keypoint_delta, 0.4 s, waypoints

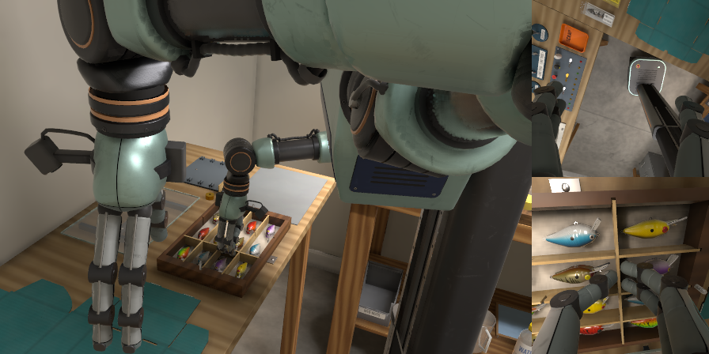R -38 727 1016, -5 99 -10, -37 -11 -92, 3, tips 0 -11 146, 12 9 146, -12 9 147. L -95 303 375, 0 100 0, 4 0 100, 126, tips 0 75 145, 12 -74 147, -12 -74 147. Base. Camera 763, 3 46 89, 100 -7 0

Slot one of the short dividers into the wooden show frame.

R500485500504502510496500490t500495499i500505500m500506500 L500500500 B500500500
